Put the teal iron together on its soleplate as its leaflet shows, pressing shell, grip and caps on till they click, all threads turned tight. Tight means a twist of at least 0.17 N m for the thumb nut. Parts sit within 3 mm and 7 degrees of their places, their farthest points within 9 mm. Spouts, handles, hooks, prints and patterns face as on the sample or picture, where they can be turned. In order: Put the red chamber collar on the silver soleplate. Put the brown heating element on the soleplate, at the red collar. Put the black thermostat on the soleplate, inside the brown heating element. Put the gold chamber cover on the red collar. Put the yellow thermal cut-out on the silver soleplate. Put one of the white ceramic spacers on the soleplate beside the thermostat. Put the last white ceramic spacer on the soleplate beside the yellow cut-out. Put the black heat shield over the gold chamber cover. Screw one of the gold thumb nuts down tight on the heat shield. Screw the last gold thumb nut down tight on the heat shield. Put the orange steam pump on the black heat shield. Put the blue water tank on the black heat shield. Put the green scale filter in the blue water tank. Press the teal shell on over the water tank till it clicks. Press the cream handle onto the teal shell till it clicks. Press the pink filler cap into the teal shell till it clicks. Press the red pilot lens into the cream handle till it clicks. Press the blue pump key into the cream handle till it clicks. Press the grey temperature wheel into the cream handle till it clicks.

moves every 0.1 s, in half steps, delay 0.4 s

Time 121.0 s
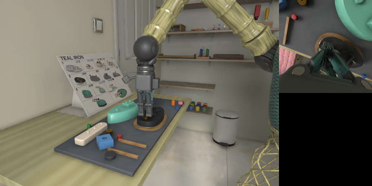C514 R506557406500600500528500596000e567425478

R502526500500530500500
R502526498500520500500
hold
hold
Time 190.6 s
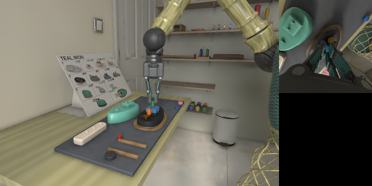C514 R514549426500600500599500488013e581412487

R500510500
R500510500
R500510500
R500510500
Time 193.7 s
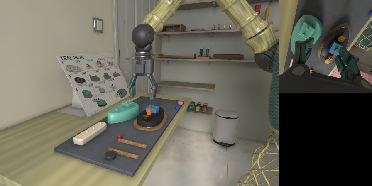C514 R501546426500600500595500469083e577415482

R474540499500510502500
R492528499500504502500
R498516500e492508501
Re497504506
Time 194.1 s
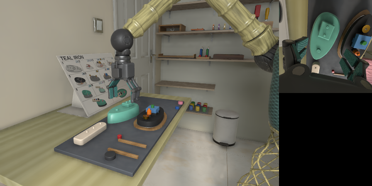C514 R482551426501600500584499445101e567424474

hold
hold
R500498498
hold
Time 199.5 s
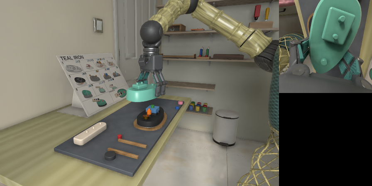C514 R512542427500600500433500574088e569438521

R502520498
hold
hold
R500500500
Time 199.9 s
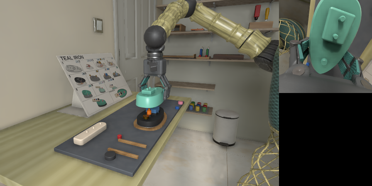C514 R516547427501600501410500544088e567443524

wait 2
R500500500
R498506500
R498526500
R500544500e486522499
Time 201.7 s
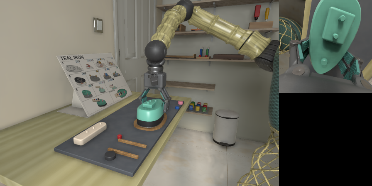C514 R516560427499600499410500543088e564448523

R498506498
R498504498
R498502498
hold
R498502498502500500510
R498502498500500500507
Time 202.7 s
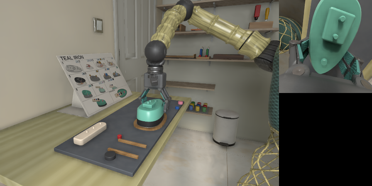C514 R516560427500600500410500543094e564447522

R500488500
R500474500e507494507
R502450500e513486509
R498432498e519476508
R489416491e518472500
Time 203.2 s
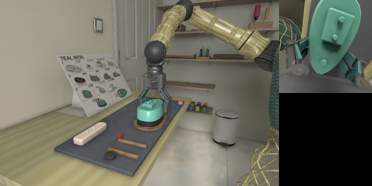C514 R516560427500600500410500543095e563447522

R474416483500500500460e511476487
R447444469500500500460e488490463
R424480456502500498460e464510440
R411508449502500498473e453524429
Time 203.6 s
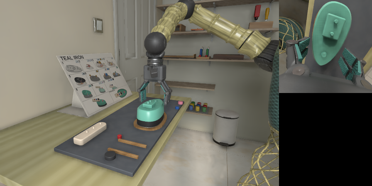C514 R515550427500600500410500543095e567444524

R409522449e451532429
R412526451e453536429
R413526449e457538429
R411528449e459542426
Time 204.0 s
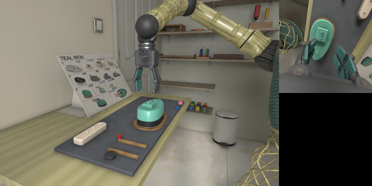C514 R505537421500600500410500543052e564442517

R412532451e461546424
R418540454500500504500e463552428
R426548458e466556434
R449554471
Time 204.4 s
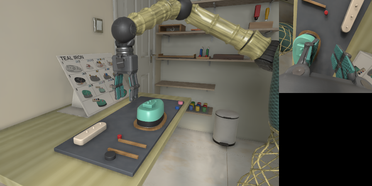C514 R487541412501600501410501543049e554450501

R472552483
R486536495
R496520500
R500508500
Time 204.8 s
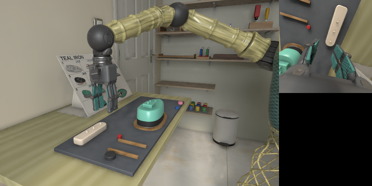C514 R467550400501600501410501543049e545461484

hold
hold
R500508500
R498518498
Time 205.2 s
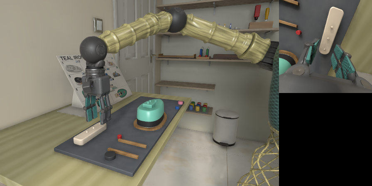C514 R463558398500600500410500543049e543466480

R498528498
R500532498
R502524500
R502514500
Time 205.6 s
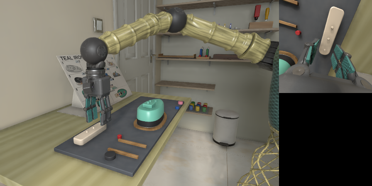C514 R463559398500600500410500543049e543467480

hold
hold
R500498500500500500477
hold
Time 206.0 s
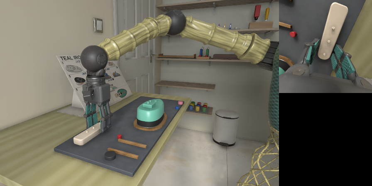C514 R463565398500600500410500543049e542469479

hold
hold
hold
hold
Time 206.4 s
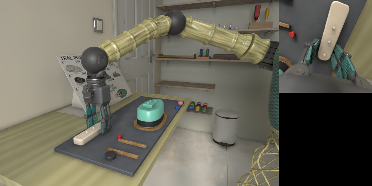C514 R463566398500600500410500543046e542470479

R500488500e501502508
R502474500
R514454503
R527438507
R549434515
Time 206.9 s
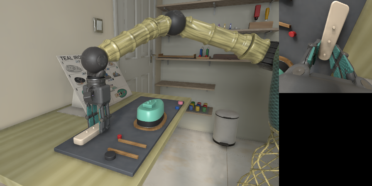C514 R463566398500600500410500543037e542470479

R568438523e531444557
R582450526
R588460527
R592466527e536454560
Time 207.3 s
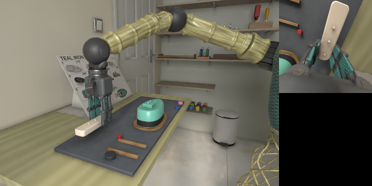C514 R466557399500600501410499543037e544464482

R592468529e536462562
R589472531
R586478529
R572490521500498498500
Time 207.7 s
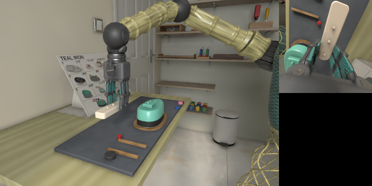C514 R482546404499600500410499543037e552451495

R553502515e515492530
R527512509
R510514503
R504508500500500498500
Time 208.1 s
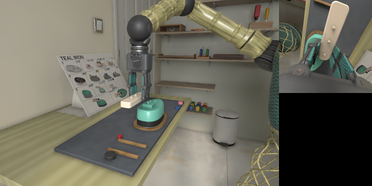C514 R502539410499600500410499543037e560442507

hold
hold
hold
R498502498
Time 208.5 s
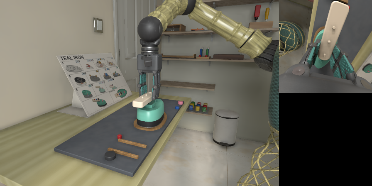C514 R509541413499600500409499542037e562441511

R496504498
R496508500
R500514500
R502514500
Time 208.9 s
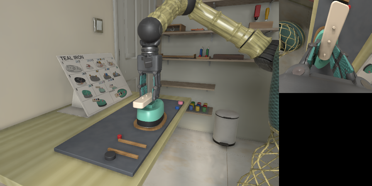C514 R509541413500600500409500542037e562441511

R500516500
R500514502
R502518504
hold
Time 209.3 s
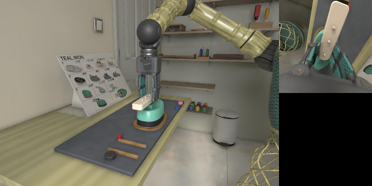C514 R509543413500600500409500542037e562442511

hold
hold
R500512502
R500506500
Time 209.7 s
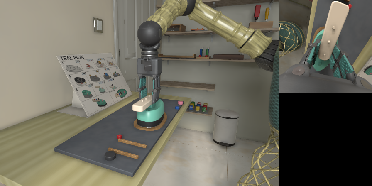C514 R509544413499600500409499542037e561442511

R498504500
R498502498
R498500498
R498500500500500500510
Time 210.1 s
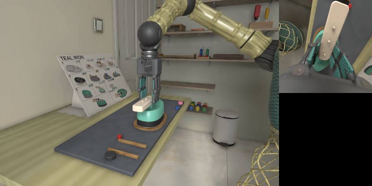C514 R509544413500600500409500542037e561442510

R498500500500500500507
hold
hold
hold
R502500498
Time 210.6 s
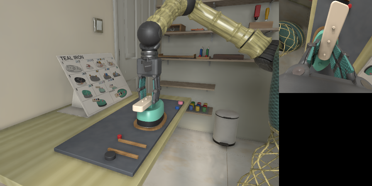C514 R509544413500600500409500542047e562442510

hold
hold
hold
R500488500
R500472502500502500500e507496509
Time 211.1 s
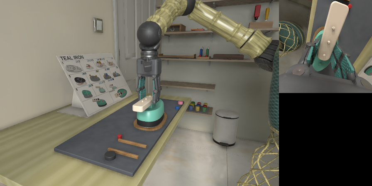C514 R509545413500600500409500542044e561442510

R507452509500506500500
R518444522500514500492
R537466548500534500500
R555500572500550498500e550474563
R562522585500556498500e551484569
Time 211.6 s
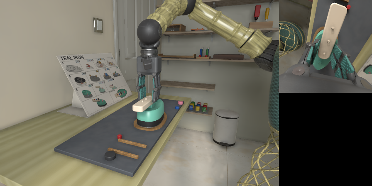C514 R509542413500600500410500543044e562441511

R562530585500558500500e552484565
R562532581502558500500e552484561
R562532581502556498500
R562534583500556498500
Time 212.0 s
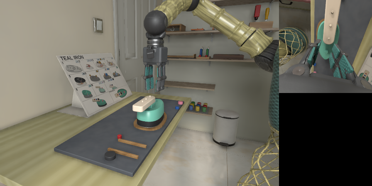C514 R515535420500600500419500559036e571435520

R562534585500556500500e559492558
R562534583502556500500e559496558
R562534583502556498500e559498554
R560536580502556498500e559500552
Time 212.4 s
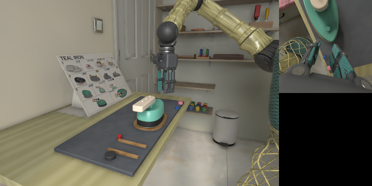C514 R530542441500600500456500590036e583431534

R557538576502554498500e554502548
R544538561502542498500e537504534
R532536543502528500500e522504520
R516528522502516500500e505504509
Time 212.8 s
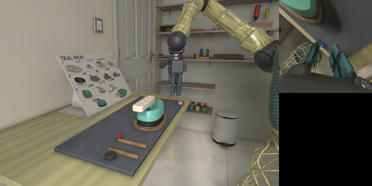C514 R542549457499600499493501600036e597430548

R507518509e496502500
hold
hold
R500500498500502500500
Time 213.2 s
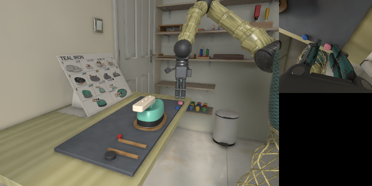C514 R554559473500600499530501595036e606432556

hold
R498500500
hold
R498506498
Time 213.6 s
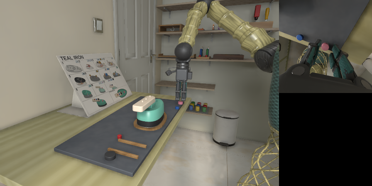C514 R555561474500600500532500595036e606432556

R498514498
R498520498
R500522500
R502518500
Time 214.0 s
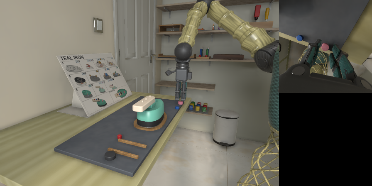C514 R555561474500600500533500594036e605432556

R500510498
R500504498
hold
hold
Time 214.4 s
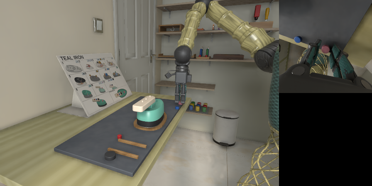C514 R555565474500600500533500594036e602433555

R500498500500498500474
Re500506504
hold
hold
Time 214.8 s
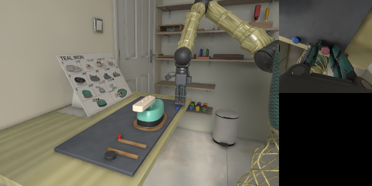C514 R555567473500600500533500594036e601433554

hold
hold
R500488498500502500500
R495474493500504500500
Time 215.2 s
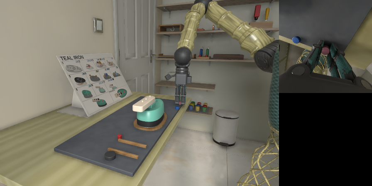C514 R555567474500600500532500595022e601433555

R482458476500510500500e502482484
R466450456500518500500e487474465
R450454439500528500500e470468441
R441460428500534500500e457468425
R435464423500536500500e454470419
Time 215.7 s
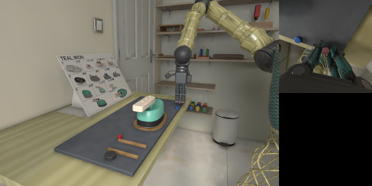C514 R554564473500600500534500594022e603432554

R435468423500536500500e456474417
R435470423498536502500e460478418
R433470423498536502500e462480420
R435470423498536502500e464484418
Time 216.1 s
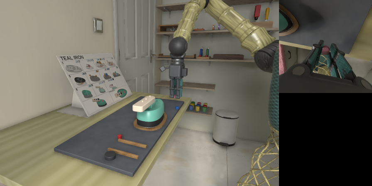C514 R544554461500600501552499586022e596425542

R437476425500534502500e466490420
R448490439500530502500e468496433
R462502454500522502500
R478510476498512502500
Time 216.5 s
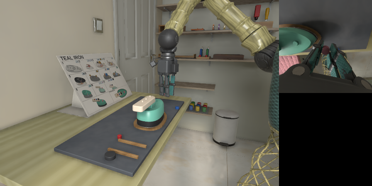C514 R530547444501600500573499568022e587420523

R491512491
R498506500500502500500
hold
R502500500500500500500
